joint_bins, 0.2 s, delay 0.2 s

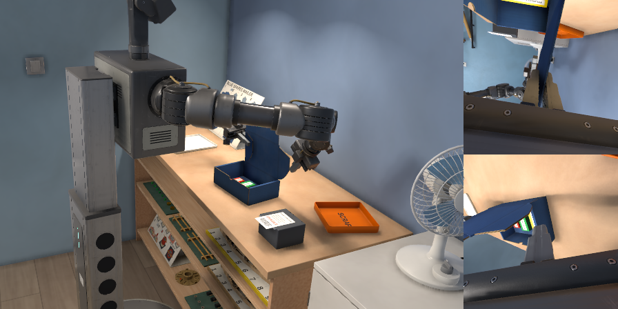R joints 87 43 -101 89 -49 21 -40, 575 -203 969, 3 58 -81, 3 -81 -58, 0. L joints 65 40 -89 83 -16 37 49, 575 93 974, 5 -97 -26, 100 3 9, 8. Torso joints 795. Base. Camera -500 -1391 1629, 52 77 -36, 84 -54 6

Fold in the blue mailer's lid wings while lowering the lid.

126 120 133 134 131 120 140 0 127 128 128 128 128 128 127 17 130 128 128 128
